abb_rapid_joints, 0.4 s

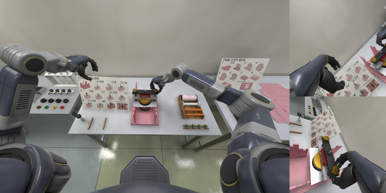R joints 36 75 -88 79 80 -53 -5, 571 -80 993, -4 2 -100, 69 73 -1, 33, tips 15 23 124, 24 71 125, 7 70 125, -10 41 64, -22 40 58. L joints 66 70 -52 112 66 -82 15, 503 270 1193, 25 -7 -97, -93 25 -26, 42, tips 16 -18 124, 24 -75 125, 6 -76 125, -10 -40 66, -21 -39 60. Torso joints 657. Base. Head 0 52. Camera 109 1 1511, 61 0 -79, 0 -100 0
T_ROB_R: MoveAbsJ [36.1,75.0,-87.6,79.3,80.1,-53.1,-4.7], vmax, fine, tool0;
T_ROB_R: g_MoveTo 32.8;
T_ROB_R: Set_thumb [14.9,22.7,124.1];
T_ROB_R: Set_index [24.1,70.5,124.9];
T_ROB_R: Set_middle [6.5,70.4,125.0];
T_ROB_R: Set_ring [-9.9,40.5,64.4];
T_ROB_R: Set_little [-21.8,39.6,57.5];
T_ROB_L: MoveAbsJ [66.5,70.1,-51.9,111.8,66.0,-81.7,15.5], vmax, fine, tool0;
T_ROB_L: g_MoveTo 42.3;
T_ROB_L: Set_thumb [15.6,-18.1,124.3];
T_ROB_L: Set_index [23.7,-75.4,125.1];
T_ROB_L: Set_middle [6.1,-75.5,124.8];
T_ROB_L: Set_ring [-9.9,-39.9,66.1];
T_ROB_L: Set_little [-21.5,-39.3,59.6];
Set_torso [656.7];
Set_base [0.0,0.0,0.0];
Set_head [0.0,52.0];

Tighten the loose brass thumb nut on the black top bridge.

T_ROB_R: MoveAbsJ [25.0,74.5,-78.3,54.6,104.2,-74.4,-62.8], vmax, fine, tool0;
T_ROB_R: g_MoveTo 33.2;
T_ROB_R: Set_thumb [15.0,22.7,124.1];
T_ROB_R: Set_index [24.3,69.9,124.8];
T_ROB_R: Set_middle [6.6,70.6,125.0];
T_ROB_R: Set_ring [-9.9,39.8,65.8];
T_ROB_R: Set_little [-21.4,39.3,58.4];
T_ROB_L: MoveAbsJ [66.5,70.0,-51.9,111.8,66.0,-81.7,15.4], vmax, fine, tool0;
T_ROB_L: g_MoveTo 42.4;
T_ROB_L: Set_thumb [15.4,-17.7,124.3];
T_ROB_L: Set_middle [6.1,-75.1,124.7];
T_ROB_L: Set_ring [-9.9,-40.0,65.7];
T_ROB_L: Set_little [-21.4,-39.1,59.7];
Set_base [0.2,-0.1,0.0];
Set_head [-0.2,51.9];
